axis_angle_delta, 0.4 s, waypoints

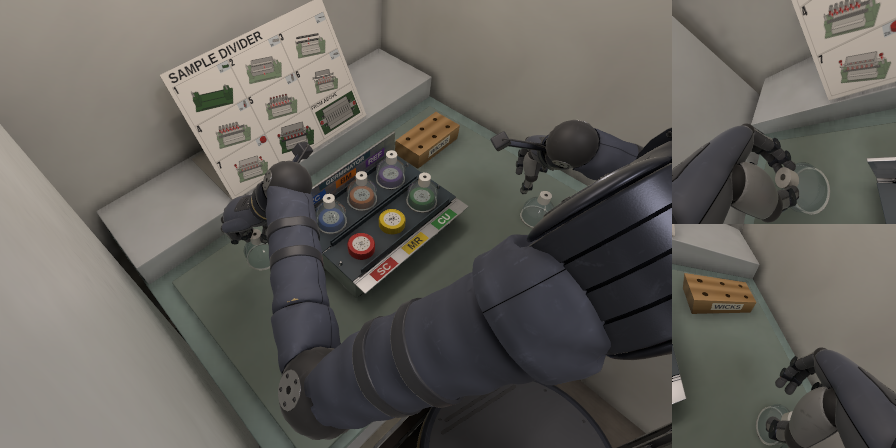R 401 -142 145, 1 0 -100, 75 -66 1, 36, tips 15 21 124, 24 72 125, 6 72 125, -10 40 66, -22 39 59. L 553 393 149, 1 1 -100, -74 -67 -1, 16, tips 15 -30 124, 24 -60 126, 7 -62 125, -10 -41 57, -22 -41 52. Base. Camera 18 456 836, 55 -24 -80, -48 -88 -6

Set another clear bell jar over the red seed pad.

right position: -2.5 -4.7 -2.5; rotation: -0.01 0.04 -1.00 13.9; gripper: 3.6; thumb: 0.0 0.0 0.0; index: 0.0 0.0 0.0; middle: 0.0 0.0 0.0; ring: 0.0 0.0 0.0; little: 0.0 0.0 0.0
left position: -5.6 -7.2 3.0; rotation: -0.27 0.96 -0.06 0.4; gripper: 0.2; thumb: 0.2 -1.4 -0.4; index: -0.2 0.8 -0.2; middle: 0.0 0.7 -0.3; ring: 0.0 -0.2 -0.1; little: 0.1 0.0 0.0
base: 0.0 0.0 0.0
